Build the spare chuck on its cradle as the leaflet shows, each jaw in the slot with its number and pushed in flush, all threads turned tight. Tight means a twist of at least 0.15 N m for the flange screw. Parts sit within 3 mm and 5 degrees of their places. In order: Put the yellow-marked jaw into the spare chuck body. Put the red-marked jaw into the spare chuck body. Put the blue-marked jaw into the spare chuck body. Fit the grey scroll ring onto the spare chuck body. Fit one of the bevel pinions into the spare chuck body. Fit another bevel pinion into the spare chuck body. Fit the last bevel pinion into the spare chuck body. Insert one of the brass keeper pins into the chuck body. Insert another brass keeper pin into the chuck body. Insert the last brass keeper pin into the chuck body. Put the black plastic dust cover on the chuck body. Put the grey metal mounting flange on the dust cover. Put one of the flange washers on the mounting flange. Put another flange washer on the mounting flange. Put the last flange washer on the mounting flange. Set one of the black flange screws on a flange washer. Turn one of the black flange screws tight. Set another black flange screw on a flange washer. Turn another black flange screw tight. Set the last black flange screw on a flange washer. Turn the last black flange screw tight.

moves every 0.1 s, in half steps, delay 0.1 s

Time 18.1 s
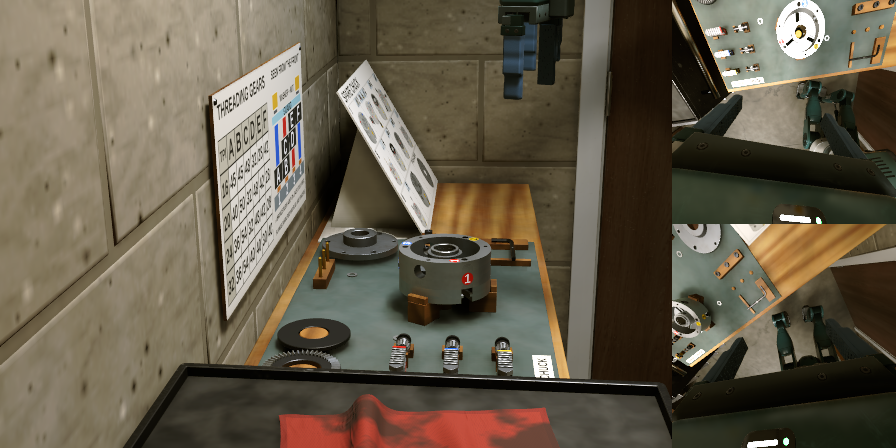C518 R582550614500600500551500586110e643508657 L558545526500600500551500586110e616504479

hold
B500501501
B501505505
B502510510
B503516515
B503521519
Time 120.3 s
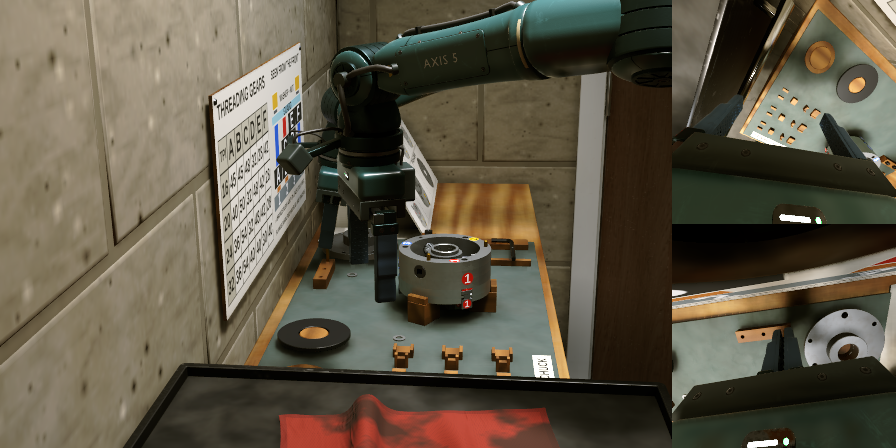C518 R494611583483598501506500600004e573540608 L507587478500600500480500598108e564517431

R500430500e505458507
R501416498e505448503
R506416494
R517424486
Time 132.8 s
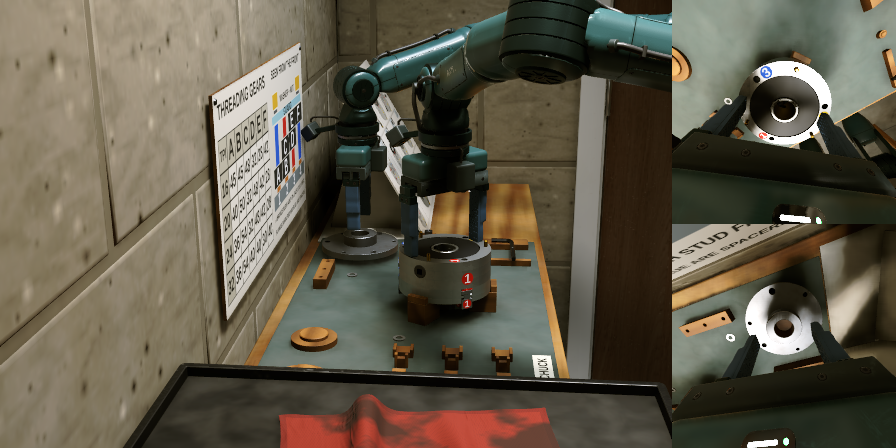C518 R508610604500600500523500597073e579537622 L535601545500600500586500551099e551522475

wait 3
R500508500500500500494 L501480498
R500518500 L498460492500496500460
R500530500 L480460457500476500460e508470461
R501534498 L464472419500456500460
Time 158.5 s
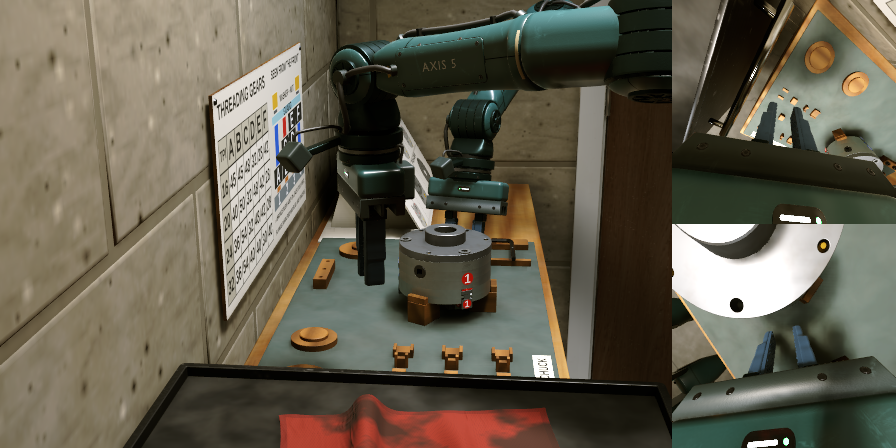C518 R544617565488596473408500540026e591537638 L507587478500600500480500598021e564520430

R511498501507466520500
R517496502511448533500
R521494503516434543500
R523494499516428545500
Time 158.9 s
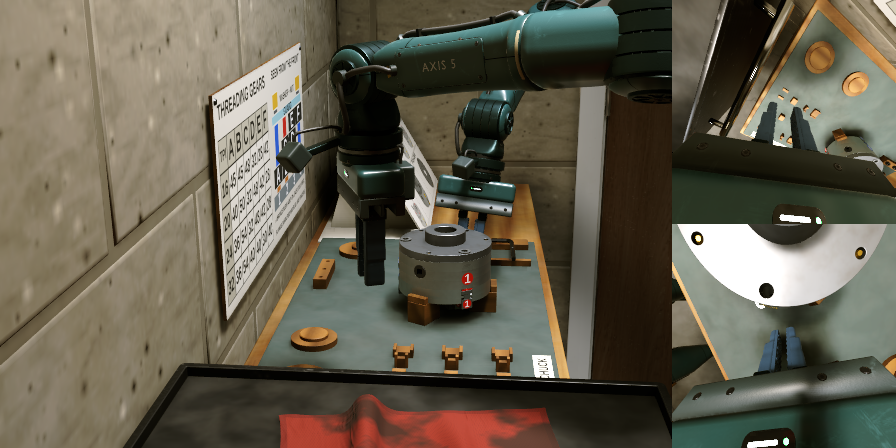C518 R547616565478594474402480510000e595536641 L507587478500600500480500598021e564520430

R524494497516426545500
R522494496519428544500e525494521
R521498495522428544500e519492515
R516500491528430545500
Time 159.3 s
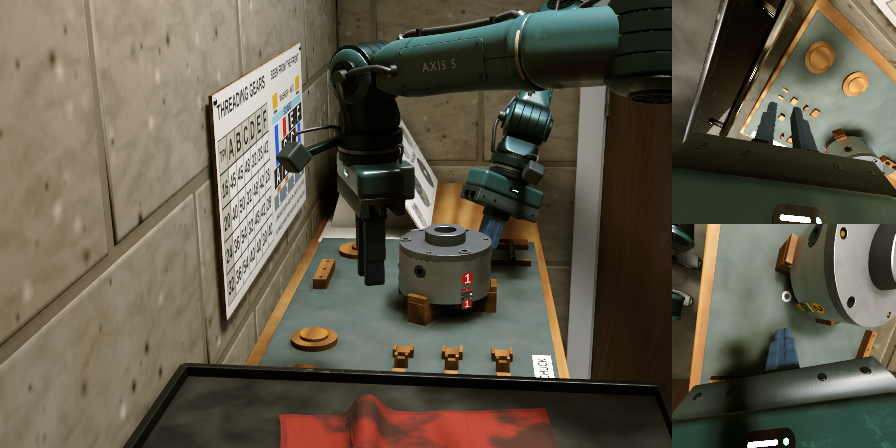C518 R552615565462587469425451455000e600535645 L507587478500600500480500598021e564520430

R514502487533434548500
R510508482540440547500
R504510480544442549500
R503508479546444550500e474530481
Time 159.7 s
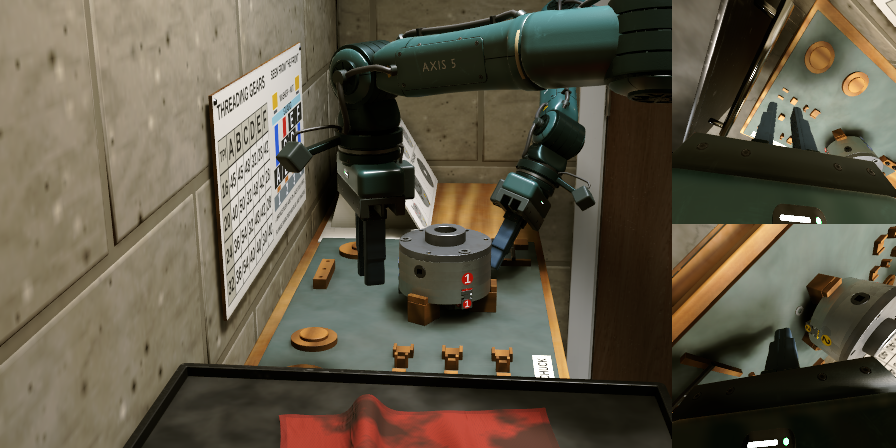C518 R555616561447579469476451416000e597538643 L507587478500600500480500598021e564520430

R503508477548446551500e484550487 Le500502500
R504508475547448548500e491558491
R503508479542452543500e499554493
R502506483532462533500e505542496
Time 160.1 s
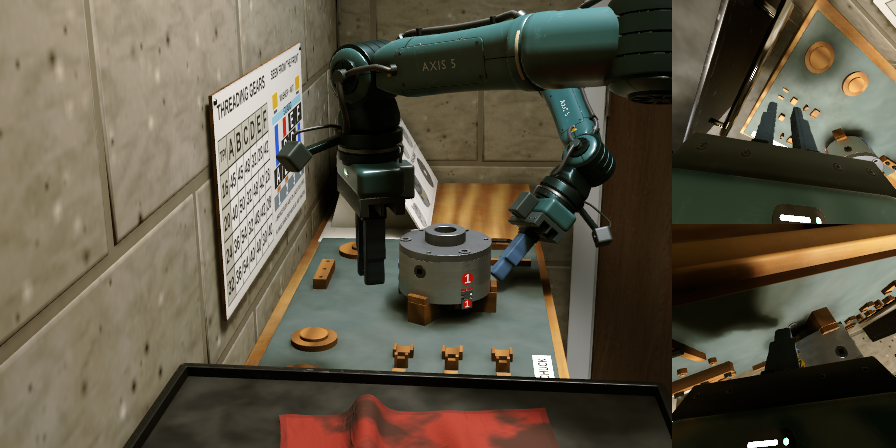C518 R556618556432566470526484405000e595549641 L507587478500600500480500598021e564520430

R501502489518476521500e511530501
R500502496508490511500e507516504
hold
hold
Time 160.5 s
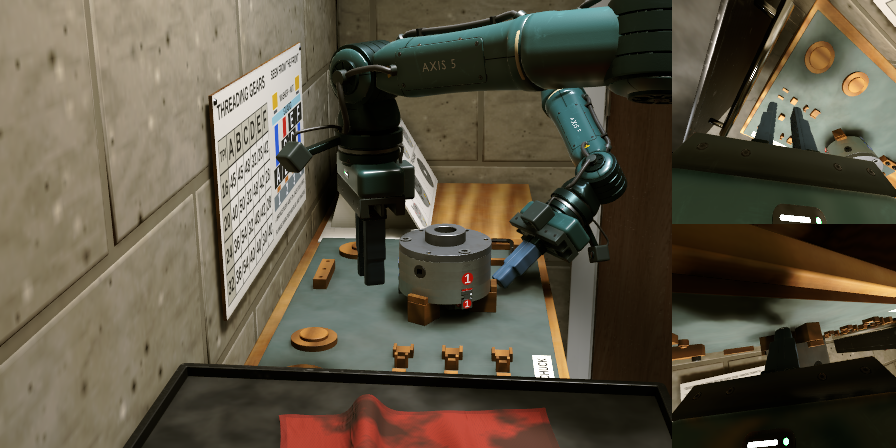C518 R556618554427560467542500409000e596553641 L507587478500600500480500598021e564521430

hold
hold
R495500497
R488500493
R478502490
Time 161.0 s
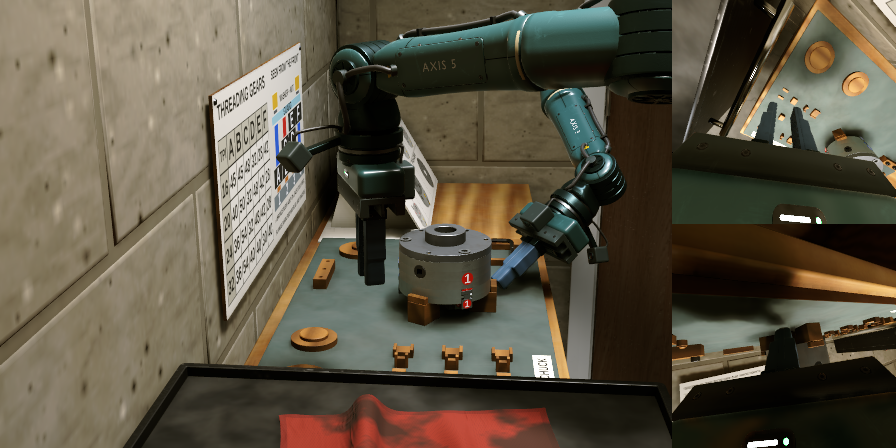C518 R555618554427560467541500409000e595553640 L507587478500600500480500598021e564521430

R474502488
R474504488
R477504488
R483504493
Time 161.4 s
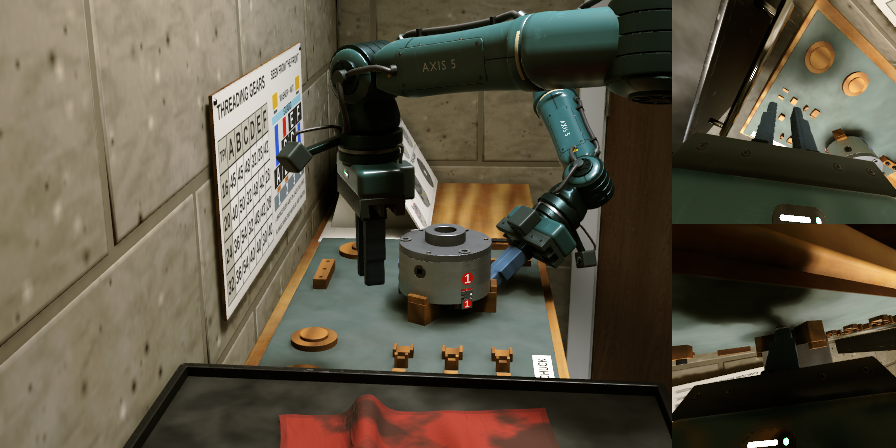C518 R550619551427560467541500409000e592553637 L507587478500600500480500598021e564521430

R488506496
R495506497
R499504497
R500504500
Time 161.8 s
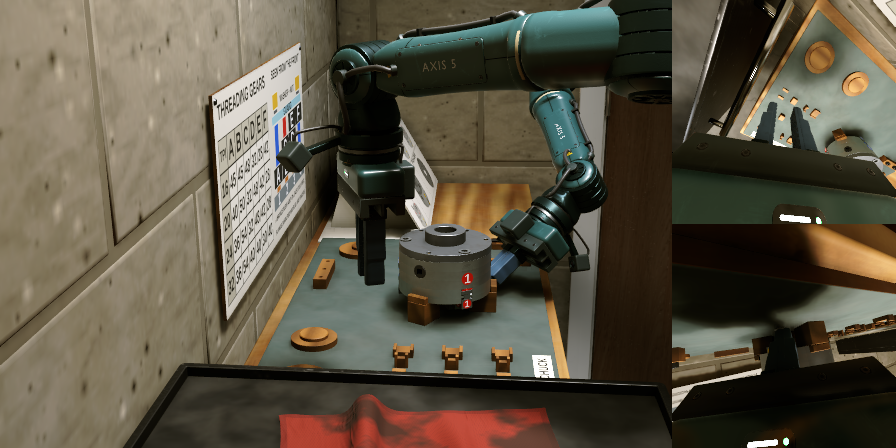C518 R548620550427560467541500409000e591553636 L507587478500600500480500598021e564520430

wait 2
R505504503501500498500
R512504507
R519504510
R527504513
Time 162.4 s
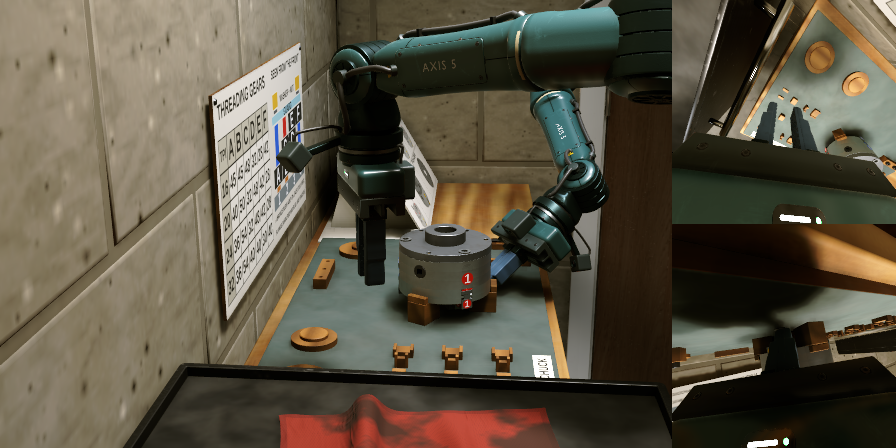C518 R550620551427560467541500409000e592554637 L507587478500600500480500598021e564521430

R529502514
R527502513
R527502513
R528502511
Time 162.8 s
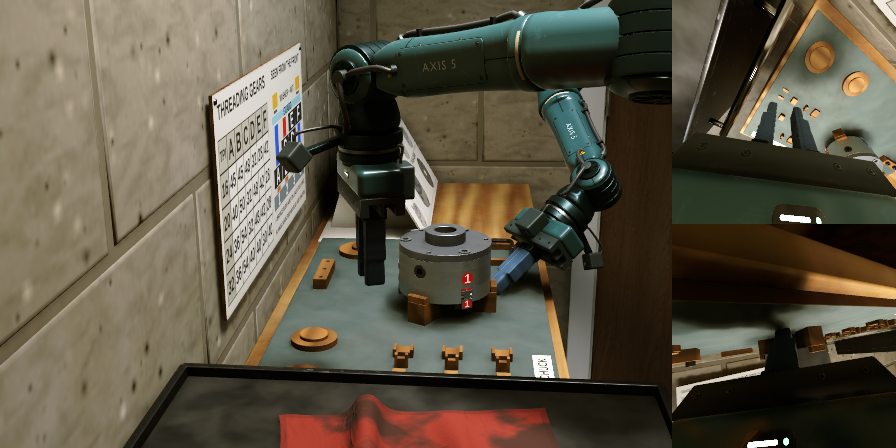C518 R556620554427560467541500409000e596555641 L507587478500600500480500598021e564521430

R522502510
R514500508
R505494503503500495500
R500488500504502488526
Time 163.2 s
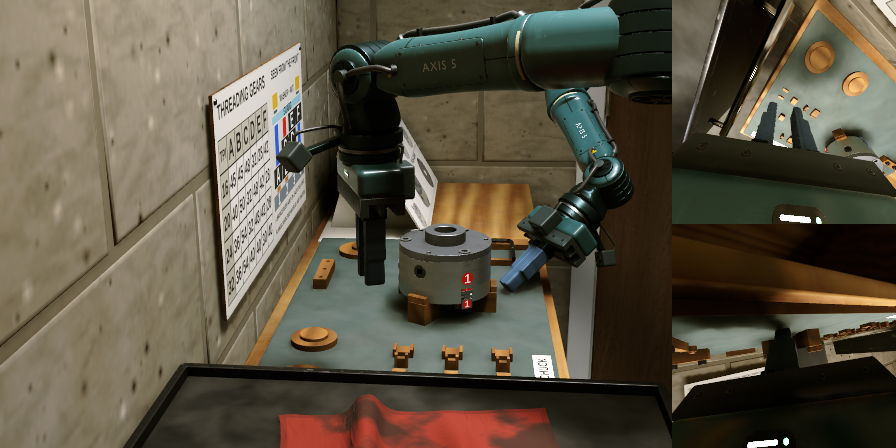C518 R560620556428561467541500409000e598554642 L507587478500600500480500598021e564521430

R496490500506510472500
R496496503511516454500
R498498504516518445500
R501498503516520441500
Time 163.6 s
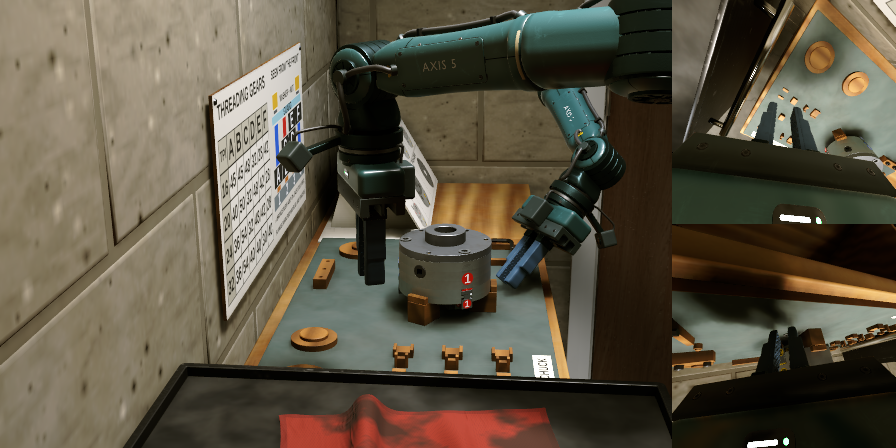C518 R559619556443579477534497406022e590542636 L507587478500600500480500598021e564521430

R501498503515522440500e464452458 Le500500500
R504496502516522436500e469476460
R506496501516520438500
R507494499511514454500
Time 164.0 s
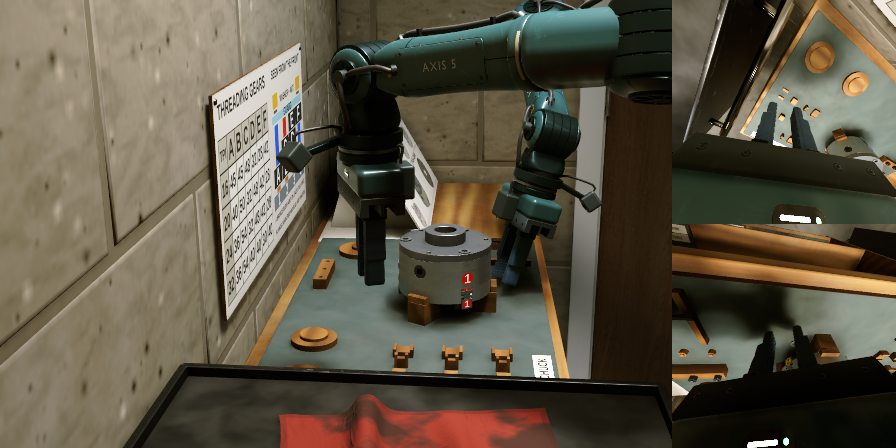C518 R559618557482598495518498402026e582535627 L507587478500600500480500598021e564521430

R505496498506510472500
R504498500503504486500
hold
R502502501500500500500
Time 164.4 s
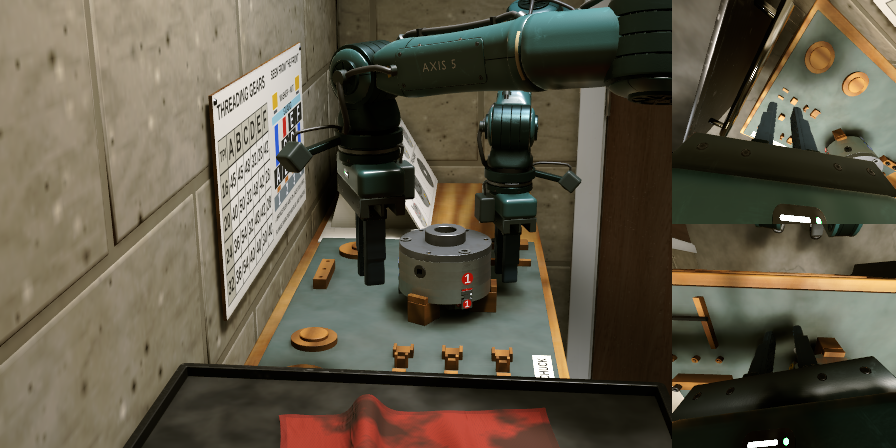C518 R560617557500600500512500401026e580535624 L507587478500600500480500598021e564521430

hold
hold
R496502498501502512495
R494504494499502527500
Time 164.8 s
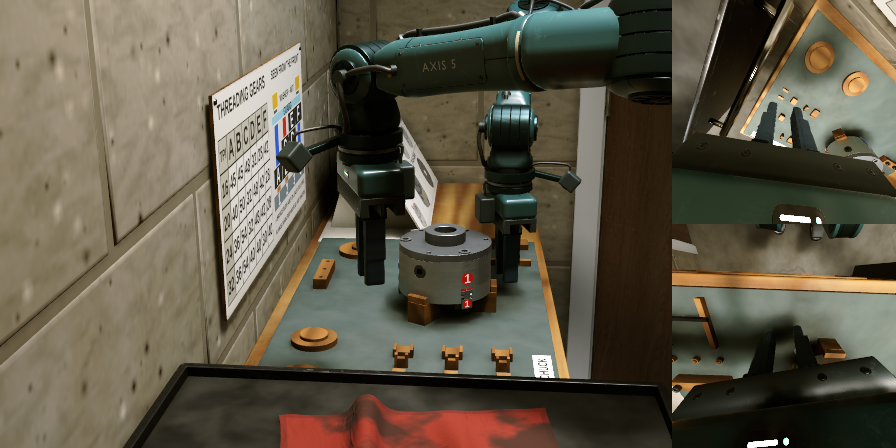C518 R560617557499600500511500401026e581535624 L507587478500600500480500598021e564521430

R492506493498502542500
R490506493497504555500
R488506489496504562500
R488504489495504563500
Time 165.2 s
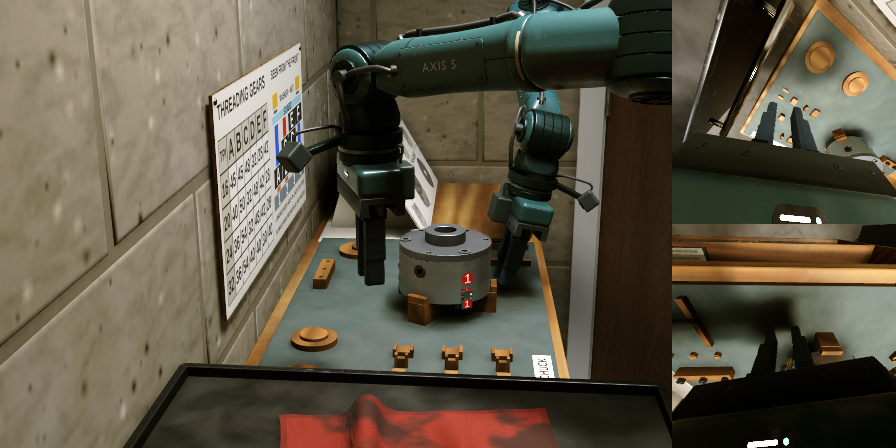C518 R558619555465594499509502400021e581537624 L507587478500600500480500598021e564521430

R488500489495504563500
R488498489496504562500
R491498488497502560500
R492496489497502555500
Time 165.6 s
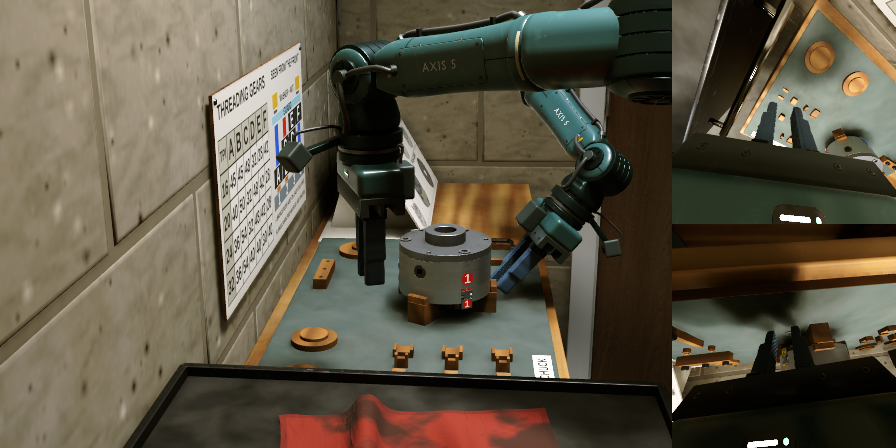C518 R556619553427568498505501400021e578550619 L507587478500600500480500598021e564521430

R496496491498502542500e501562478
R498496495497502526500e511552497
hold
hold
